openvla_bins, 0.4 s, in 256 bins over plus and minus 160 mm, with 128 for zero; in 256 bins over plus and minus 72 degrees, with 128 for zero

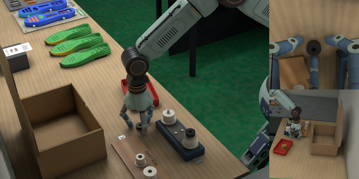R 19 120 1321, 7 81 58, 97 8 -23, 49, tips 0 -33 147, 28 16 147, -28 16 147. Camera 876, -7 -82 -57

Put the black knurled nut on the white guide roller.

128 128 128 128 128 128 66 128 134 128 123 125 128 132 126 128
